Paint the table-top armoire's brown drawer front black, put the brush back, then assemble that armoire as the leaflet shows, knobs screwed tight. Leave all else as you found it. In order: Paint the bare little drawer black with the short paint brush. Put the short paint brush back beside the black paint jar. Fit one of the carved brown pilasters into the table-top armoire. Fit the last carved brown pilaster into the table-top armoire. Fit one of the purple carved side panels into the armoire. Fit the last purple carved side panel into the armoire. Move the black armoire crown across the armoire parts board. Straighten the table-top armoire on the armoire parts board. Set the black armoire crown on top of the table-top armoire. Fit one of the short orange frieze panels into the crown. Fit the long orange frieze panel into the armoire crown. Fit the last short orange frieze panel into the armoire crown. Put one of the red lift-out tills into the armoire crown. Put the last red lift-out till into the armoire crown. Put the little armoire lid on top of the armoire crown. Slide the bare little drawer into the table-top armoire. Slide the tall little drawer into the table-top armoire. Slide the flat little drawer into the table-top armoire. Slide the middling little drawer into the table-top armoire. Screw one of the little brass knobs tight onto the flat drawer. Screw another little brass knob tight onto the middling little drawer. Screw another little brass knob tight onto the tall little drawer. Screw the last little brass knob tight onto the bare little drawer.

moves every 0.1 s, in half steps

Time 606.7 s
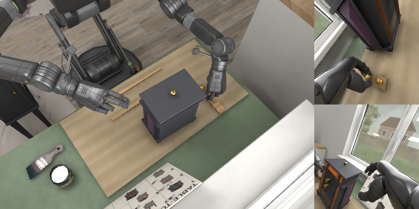C565 R470703347561579502571447454060t515509625i524584625m507584626r490540566l478539559e351688382 L558770390500600500514500599011t514468624i524443626m506441625r490459562l479460556e519727476

Lr500500497l501499498
Lt502489497r500500497l500500498
hold
L499494504r500499497l500500498
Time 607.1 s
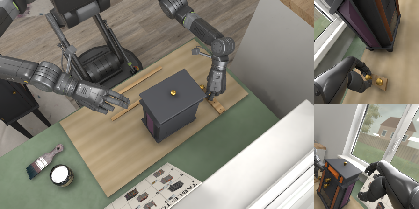C565 R470703347561579502571447454060t515509625i524584625m507584626r490540566l478539559e351688382 L558770390500600500514500599011t515468624i524443626m507441625r490460559l479460554e519727476

L499476504
L499456504
L495444506498502496500r499499499l500499499
L486446512494506491500
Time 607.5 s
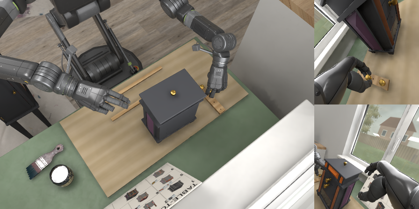C565 R470703347561579502571447454060t515509625i524584625m507584626r490540566l478539559e351688382 L557762391501600500515500599011t515468624i524443626m507441625r490459557l479459552e520727477

L471458521489516482500
L458466529483524469500i499507498r500499499l500499499
L449476531481528463500t502487496m499505498
L443482529479530459500t502485495i498508497m499506497
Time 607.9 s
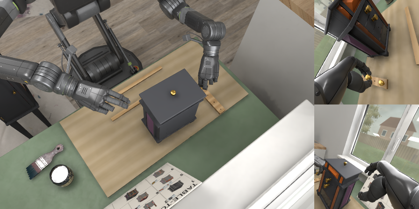C565 R470703347561579502571447454060t515509625i524584625m507584626r490540566l478539559e351688382 L550755395520597487530506595011t515468624i524443626m506441625r490458556l478458551e519739487

L441488525478532456500
L439492521478532456500t502486496
L438494516478530456500i498509497
L437496510480530454500
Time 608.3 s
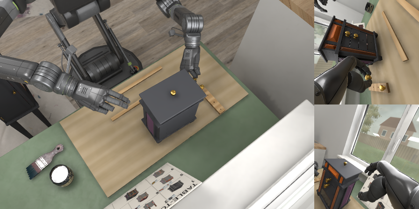C565 R470703347561579502571447454060t515509625i524584625m507584626r490540566l478539559e351688382 L538753399545582465553508585011t515468624i524442626m506442625r490457556l478458551e515751499

L437498507480530454500
L436498502480530454500
L435500496480528454500e478528536
L433500492479526451500
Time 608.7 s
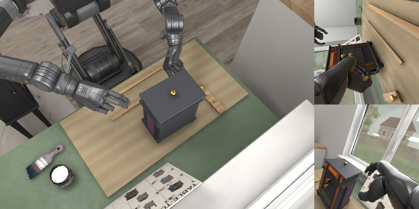C565 R470703347561579502571447454060t515509625i524584625m507584626r490540566l478539559e351688382 L525751398559557443570498571011t515468624i524443626m506442625r490457556l478458551e511757509

L434502485479526451500
L431502478479526451500
L433504469481524453500
L433504459481524453500
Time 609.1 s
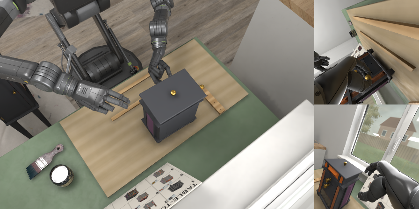C565 R470703347561579502571447454060t515509625i524584625m507584626r490540566l478539559e351688382 L511751392562526426579481559011t515468624i524443626m506442625r490457556l478458551e508760512

L443504449483520457500
L455504443483518462500
L479500449488512476500
L498500463494506488500
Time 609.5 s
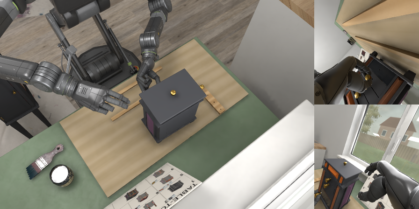C565 R470703347561579502571447453060t515509625i524584625m507584626r490540566l478539559e351688382 L501751381556501417578466552011t515468624i524443626m506442625r490457556l478458551e506760506

L505498481
hold
hold
hold
hold
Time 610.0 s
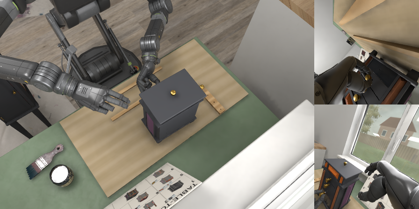C565 R470703347561579502571447454060t515509625i524584625m507584626r490540566l478539559e351688382 L502751378555500416578466552011t515468624i524443626m506442625r490457556l478458551e506759504

Lt501486496m500505498l501501501
hold
hold
Ll501501501
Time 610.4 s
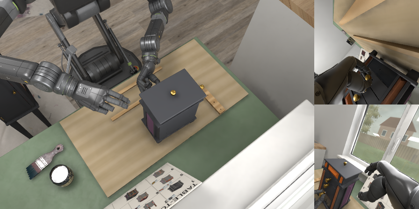C565 R470703347561579502571447453060t515509625i524584625m507584626r490540566l478539559e351688382 L502751378555500416578466552011t514468624i524443626m506442625r490457556l479459552e506759504

hold
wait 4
L507496498e495500496
L512494494e496498492
L510494493498498499500e502496491
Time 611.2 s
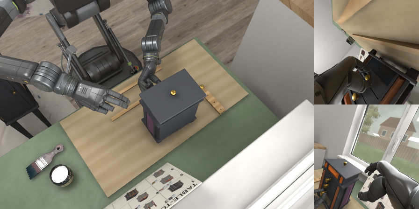C565 R470703347561579502571447454060t515509625i524584625m507584626r490540566l478539559e351688382 L503751377555500417578466552011t514468624i524443626m506442625r490457556l479459552e506759503

L508496493e504496491
Le502498494
hold
hold
hold
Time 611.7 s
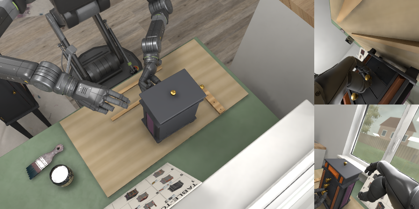C565 R470703347561579502571447454060t515509625i524584625m507584626r490540566l478539559e351688382 L504751376556499417578465553011t514468624i524443626m506442625r490457556l479459552e506758502

L502496501525502467500
L500496503549504432500e542450451
L502496504560502415500
L500496503559500412500
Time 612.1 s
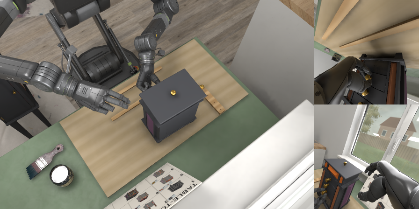C565 R470703347561579502571447453060t515509625i524584625m507584626r490540566l478539559e351688382 L504751376554500416551420532011t514468624i524443626m506442625r490457556l479459552e512750494

L500496503559500412500
R499496504 L500496503561500410500
L500496503561500410500
L500496503561500410500
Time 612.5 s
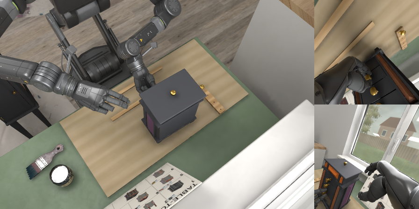C565 R470703347561579502571447453060t515509625i524584625m507584626r490540566l478539559e351688382 L504751376554500416490401493011t514468624i524443626m506442625r490457556l479459552e513738479

L500496503559500412500e465456433
L500496503556500417500
L500496503536498447500
L500496503513498480500
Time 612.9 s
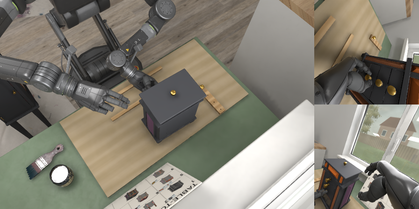C565 R470703347561579502571447453060t515509625i524584625m507584626r490540566l478539559e351688382 L504751376554500416446423465011t514468624i524443626m506442625r490457556l479459552e507730468

hold
L500496503500500500500
hold
hold
Lt501493498i499504499m500503499l500501501
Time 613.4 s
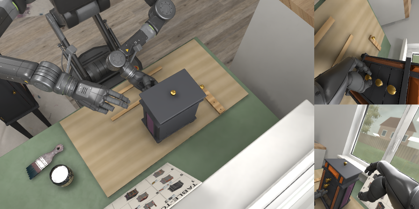C565 R470703347561579502571447454060t515509625i524584625m507584626r490540566l478539559e351688382 L504750376554501416446424465011t514468624i524443626m506442625r490457556l479459552e507730467

L500498503495500506500t499500500i500501500m500501500l500500501
L500500503473500539500t500501500i500499500m500499500l500499500
L502500501449502574500t500502500i500498500m500498500l500499500
L500498503435502592500t501502500i500498500m500498500
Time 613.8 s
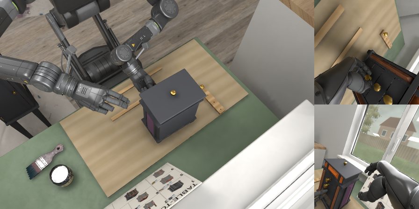C565 R470703347561579502571447454060t515509625i524584625m507584626r490540566l478539559e351688382 L504751376554500416477404486015t514470624i524441626m506439625r490457556l478459552e510734472

L500498503431500594500t501503500i500497500m500497500
L499498502431500594500t500501500
L498498503431500594500
L499498504431498594500t500499500i500497500r500501502l500500502
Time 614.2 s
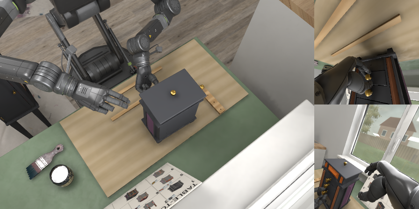C565 R470703347561579502571447454060t515509625i524584625m507584626r490540566l478539559e351688382 L504751376557497418543416532019t514472624i524438626m506437625r490457556l478459552e514746489

L499498504434498593500e465570576
L499498502434498593500i500498499l500500502
L499498502438496588500t501499500m500499500r500501506l500500502
L499500504460498555500l501502503
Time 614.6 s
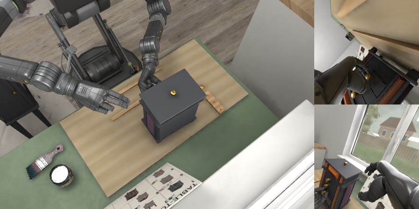C565 R470703347561579502571447453060t515509625i524584625m507584626r490540566l478539559e351688382 L504750376560500420578478559019t515471624i524436625m506437625r490459560l478459555e504759502

L499500504481500521500r500501504l501502503
Lr500500502l501501503
Lr500500502
Ll500500502
Lr500500502
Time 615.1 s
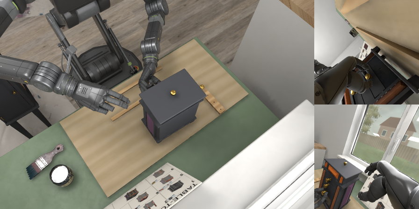C565 R470703347561579502571447454060t515509625i524584625m507584626r490540566l478539559e351688382 L504750376560499420579483559019t515470624i524436625m506436625r490459565l478461559e502761504

hold
L499498502
L497498500
L499498502
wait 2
Lt500495500i500505500m500505500
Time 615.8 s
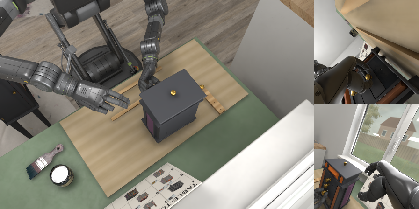C565 R470703347561579502571447454060t515509625i524584625m507584626r490540566l478539559e351688382 L504751376560499420579483559019t515470624i524436625m506436625r490459566l478461559e502761504

hold
Lt500495500m500505500
Lt500501500i499500500m500506500
Lt500493498i499503499m500503498
L500498503t501487496i499506498m500505497r500500497l501500498
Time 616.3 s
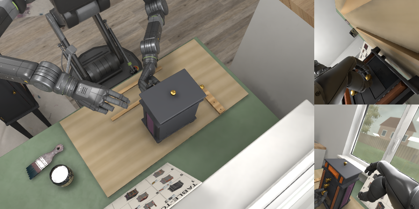C565 R470703347561579502571447454060t515509625i524584625m507584626r490540566l478539559e351688382 L504751376560499420579483559013t515469625i524439625m506441626r490459566l478461559e502761504

Lt501485495i499506498
Lt501487496l501499497
L499498502515500481500i499506498m500506497r500500497l501500497
L499498502536500447500
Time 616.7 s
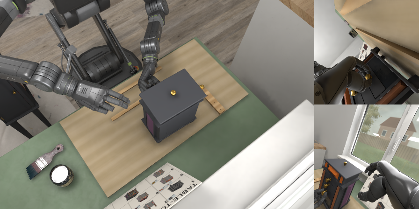C565 R470703347561579502571447454060t515509625i524584625m507584626r490540566l478539559e351688382 L504751376560499420578477558011t515467624i524440625m506441625r490459562l479460556e503760503

L500498503552500422500t501487496r500500497l500500498e550454455
L502500501559500412500t501485495i498507498r500500497l500500498
L502500501561500410500t502483495i498508498m499507497l500500498
L503498502561500410500t502482494r500499497l500499498
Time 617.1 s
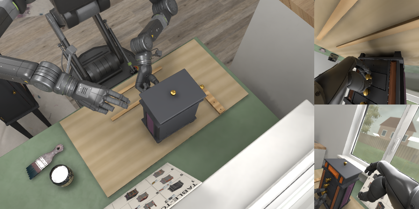C565 R470703347561579502571447453060t515509625i524584625m507584626r490540566l478539559e351688382 L503751376558494418544418537011t515467624i524440625m506441625r490460559l479461554e512750492

L503498502559500412500i499508497l500499498e503446430
L503498502561500410500t502483494m500507497
L500498503561500410500r499499499l500499499
L502498504561500410500
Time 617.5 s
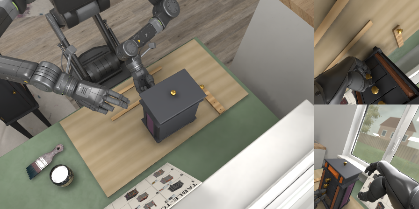C565 R470703347561579502571447453060t515509625i524584625m507584626r490540566l478539559e351688382 L504751376553493415482402496010t515466624i524440625m506441625r490458557l479459552e511738478

L502498504559498412500
L503496502559498412500
L502496501558500411500
L502496501558500411500e467480465
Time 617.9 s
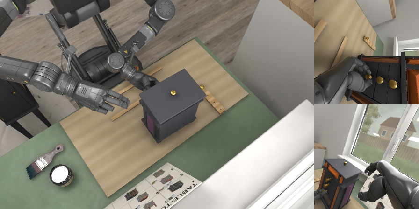C565 R470703347561579502571447453060t515509625i524584625m507584626r490540566l478539559e351688382 L504751376549496413428443462010t515466624i524440625m506441625r490458557l478459551e506730467

L502494501558500411500e465508483
L500494503559500412500e470526500
L500496503548500431500e481524505
L500498503522500464500
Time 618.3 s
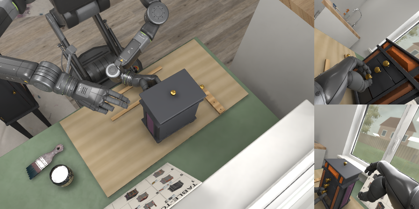C565 R470703347561579502571447454060t515509625i524584625m507584626r490540566l478539559e351688382 L504751376548502412413511452010t515466624i524440625m506441625r490458557l478459551e501733465

hold
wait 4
L503496502500500500500
hold
hold
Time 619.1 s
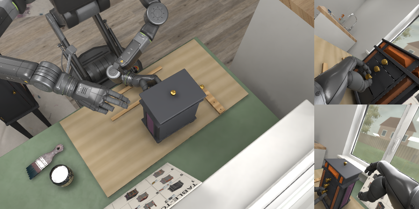C565 R470703347561579502571447453060t515509625i524584625m507584626r490540566l478539559e351688382 L504751376548501412413516452010t515466624i524440625m506441625r490458557l478459551e500733465

Lt500491498i499505499m500503499
L500496503495500506500t500499500i500500501m500501500
L500498503477500537500t500501500i500499500m500499500
L502500501455500569500t501501500i500498500m500498500
L502500501443500585500t501501499i500497499m500498499
